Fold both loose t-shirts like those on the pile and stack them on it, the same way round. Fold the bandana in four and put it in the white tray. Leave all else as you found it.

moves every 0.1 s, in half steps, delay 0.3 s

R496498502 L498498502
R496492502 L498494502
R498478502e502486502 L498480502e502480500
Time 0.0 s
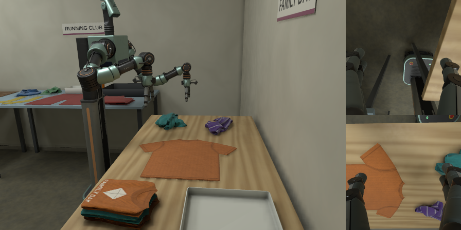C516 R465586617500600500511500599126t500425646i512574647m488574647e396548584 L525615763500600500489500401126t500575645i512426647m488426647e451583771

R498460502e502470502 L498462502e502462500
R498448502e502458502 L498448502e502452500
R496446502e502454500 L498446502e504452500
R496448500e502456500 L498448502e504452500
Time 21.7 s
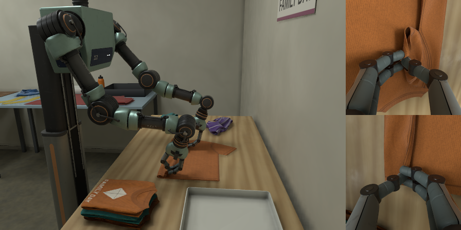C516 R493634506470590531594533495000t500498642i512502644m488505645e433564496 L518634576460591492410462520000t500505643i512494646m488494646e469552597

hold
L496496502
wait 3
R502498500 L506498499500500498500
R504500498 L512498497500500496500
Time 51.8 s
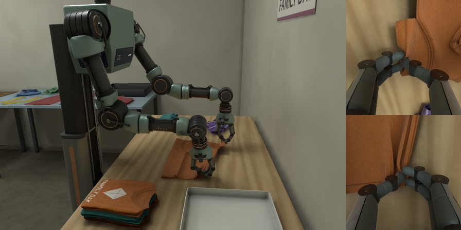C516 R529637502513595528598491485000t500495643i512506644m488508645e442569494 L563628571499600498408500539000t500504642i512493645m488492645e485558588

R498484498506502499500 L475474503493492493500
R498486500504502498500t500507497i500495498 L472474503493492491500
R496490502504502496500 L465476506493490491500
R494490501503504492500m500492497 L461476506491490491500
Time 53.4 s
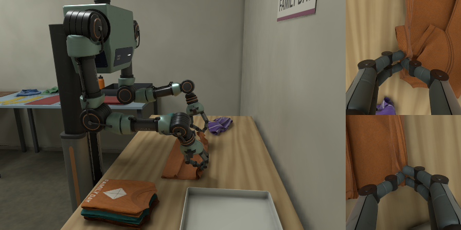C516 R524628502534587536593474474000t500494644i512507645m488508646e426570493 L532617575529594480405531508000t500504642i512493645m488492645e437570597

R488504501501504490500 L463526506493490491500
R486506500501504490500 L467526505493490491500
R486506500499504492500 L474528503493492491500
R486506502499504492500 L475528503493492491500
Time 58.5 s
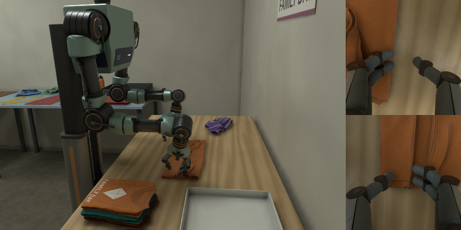C516 R500632506487591540598518492032t500475645i512524647m488524647e429570494 L493630582478595478403479510032t500525645i512476646m488477646e428569607

R492458495501502494500t500498500i500503500m500502500 L493466507501498492500t500502500i500498500m500498500
R495454491501502494500i500502500m500502500 L495462508501498492500m500498500
R495456491499502494500 L495462508501498494500
R497472494498502496500 L498476504
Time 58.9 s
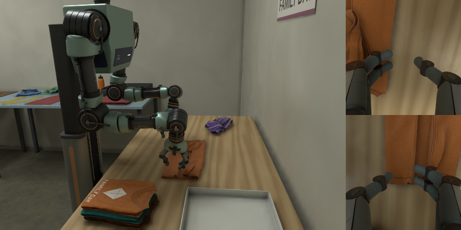C516 R498626505492591540599513490037t500473646i512526647m488526647e425570495 L492625583483596478402484508037t500527645i512474647m488474647e424568609

hold
R498498500 L500498500
hold
B500500501
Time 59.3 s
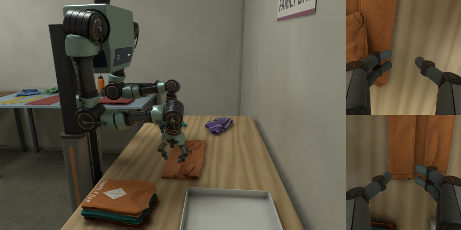C516 R498619504496592540599509489039t500471646i512528647m488528647e422570494 L491619585487597478401488507039t500529645i512472647m488472647e421567612

B498496508
B495489523
B491481539
B488475554
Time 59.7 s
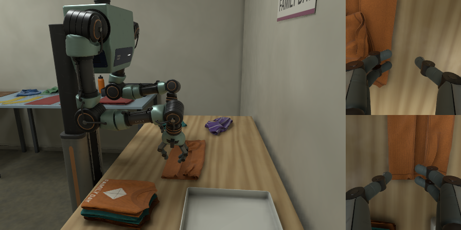C516 R498619504496592540599509489039t500471646i512528647m488528647e422570494 L491619585486597478401488507040t500529645i512472647m488472647e421567612

B486470564
B485467570
B485466572
B485466571
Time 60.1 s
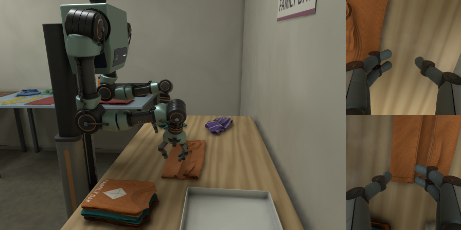C516 R497619507491592539600509502039t500471646i512528647m488528647e423570489 L481619586489597476401487495040t500529645i512472647m488472647e411567606

B487469566
B489475554
B492481541
B494488526
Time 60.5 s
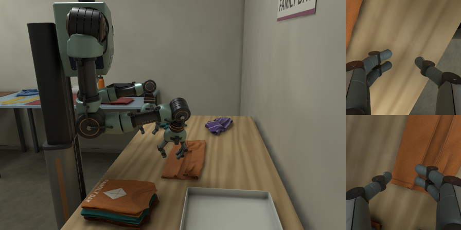C516 R496619510484592536598509520039t500471646i512528647m488528647e427570478 L466619585494597475404488477040t500529645i512472647m488472647e391567590

hold
hold
hold
hold
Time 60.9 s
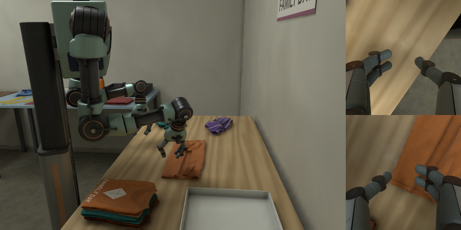C516 R495619511479592534594509532039t500471646i512528647m488528647e431570471 L455618582497597474407488464040t500529645i512472647m488472647e381567578

hold
hold
R502498496498510502500t500501500i500499500m500499500 L529498507502510498500t500499500i500501500m500501500
R508500497496522504500 L562500521503522494500m500501500
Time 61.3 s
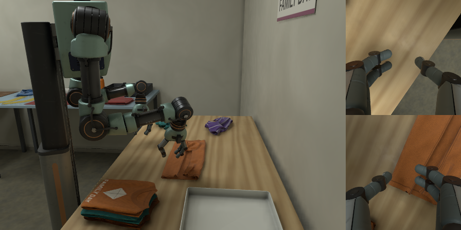C516 R495619512480592534594509532039t500471646i512528647m488528647e431570472 L456619583497597474407488465040t500529645i512472647m488472647e381567578

R514500498493528505500t500504499i500496499m500496499 L582500527503528492500t500496499i500503499m500503499
R514500498493526505500t500502500i500497500m500497500 L578500526503528494500t500498500i500502500m500503500
R512500497495526506500t500505499i500496499m500496499 L576500524505526494500t500495499i500504499m500504499
R508502497495528506500t500501500i500498500m500498500 L570500522505526492500t500498500i500502500m500502500
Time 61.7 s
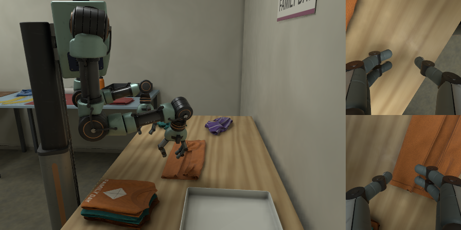C516 R496619511481592534597511522038t500472646i512527647m488527647e431570471 L463619585497597476404490474038t500528645i512473647m488473647e387569578

R507502495495528506500t500504499i500497499m500497499 L566502521503526492500t500497500i500502500m500502500
R506502497493526505500t500501500i500499500m500499500 L564502521503528492500t500492498i500506499m500506499
R508504497493526505500t500503500i500497500m500498500 L562504521505526494500t500499500i500501500m500501500
R510504499493528505500t500501501i500499501 L562504521505526492500t500494498i500505499m500505499
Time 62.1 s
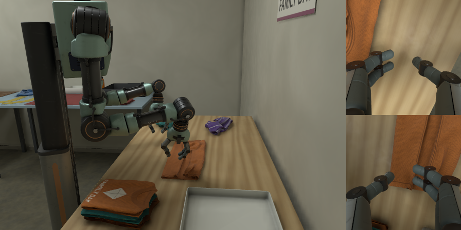C516 R499619511484593534599516502031t500476645i512524646m488524646e432570470 L479619591496598479400495493031t500524645i512476646m488476646e404571581

R508504497495526506500t500504499i500497499m500497499 L558506520505526492500t500501501i500500501m500499501
R506504497495526506500t500501500i500499500m500498500 L553504516503528492500t500496500i500503500m500503500
R506504497493526505500t500503499i500497499m500498500 L549504515503526492500t500502502i500499501m500499501
R506504499493526505500t500500501i500499501m500499501 L547506515505526492500t500496499i500504499m500504499
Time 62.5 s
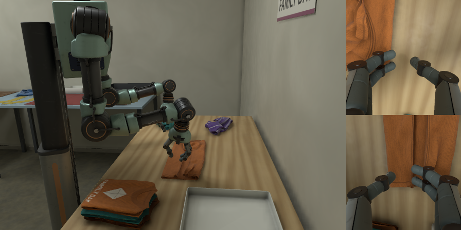C516 R502620511487594532596520483027t500478645i512522647m488522646e433570471 L493621595497598482401499512023t500520644i512480646m488479646e417570583

R504506498493526505500t500502500i500498500m500499500 L545506513505526492500t500500501i500501500m500501500
R504506498493528505500t500508498i500494499m500494499 L543506513503528494500t500496499i500504499m500503499
R504506498495526506500t500501500i500499500m500499500 L537506512503526494500t500501501i500499501m500499501
R504506498496526504500t500505499i500495499m500495499 L533508510505526492500t500496499i500503500m500503500
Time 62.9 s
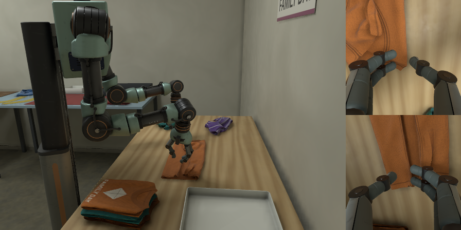C516 R503621510488594531592522466023t500480645i512520646m488520646e433570471 L502622598498599484404503528022t500519645i512480646m488480646e427568585

R504506498494526503500t500498501i500500501m500501500 L529508507505526492500t500500501i500499501m500499501
R502506498493526505500t500504499i500497499m500497499 L527508507503526492500t500495499i500504499m500504499
R502508498495526506500t500499501i500501501m500501501 L523508507503526494500t500500501i500501500m500501500
R500508500495528506500t500504499i500497499m500497500 L518510504505526494500t500495498i500504499m500504499
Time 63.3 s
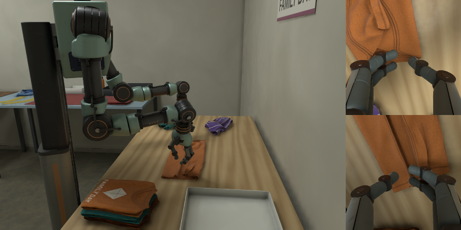C516 R505623510491595529581524446015t500484644i512516646m488517646e433570472 L512624601500599487413506549017t500516645i512483646m488482646e434565586

R500508500493528505500t500498501i500501501m500501501 L516508502505528492500t500501500i500499500m500499500
R498508500493524505500t500505499i500495499m500496499 L512508499503526492500t500496499i500503500m500503500
R498508500496514504500t500498502i500500501m500500501 L508510499502516496500t500503502i500500501m500501501
R498510500t500503499i500498499m500497499 L504510498t500499500i500501500m500501500
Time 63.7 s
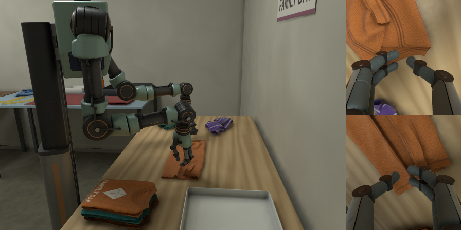C516 R505625510492596527570524433014t500485644i512515646m488516646e433570473 L516626602501599489423508563013t500514645i512485646m488484646e439563587

R500514498500502500500t500497501i500502501m500501501 L504512498t500504502i500499501m500500501
R498514498 L506514499t500502500
R498516498 L504516496
R498518500 L502518498t500501500
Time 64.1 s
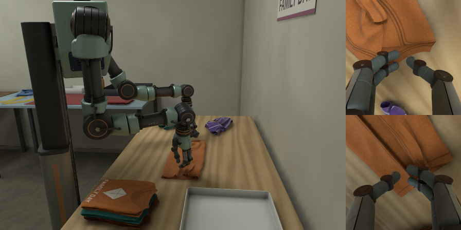C516 R505628510492597524561524424010t500487645i512513646m488514646e433570474 L518629603503600491431509572011t500513645i512486646m488485646e440562586

R498520500 L502518498
R498520500 L502520500
R498520500 L502520500
R498520500 L500518500
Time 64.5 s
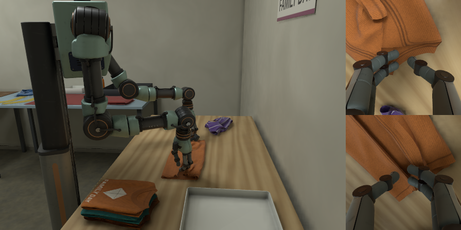C516 R505632510492597524560524424013t500485645i512515647m488515647e433570473 L520633602503600491431509572014t500516645i512485647m488485647e442562587

L498510498
R500504498
R502500498500496498500 L492502499498496500500
R506498497500494498500 L486502499498494500500
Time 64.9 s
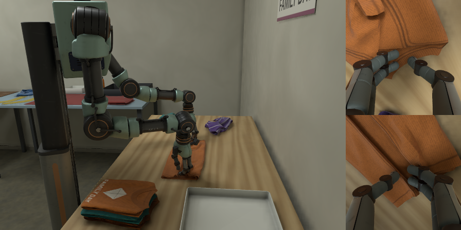C516 R505636510492597524560524424013t500484645i512515647m488515647e433570473 L520637602503600491431509572014t500515645i512485647m488485647e444561587

R511498495500492498500 L480502500500492500500t500501501
R513498495502490498500 L476502499500490502500t500502501
R515498496502488496500 L472502499500488502500t500503502
R515498496500488496500 L472500497498486502500
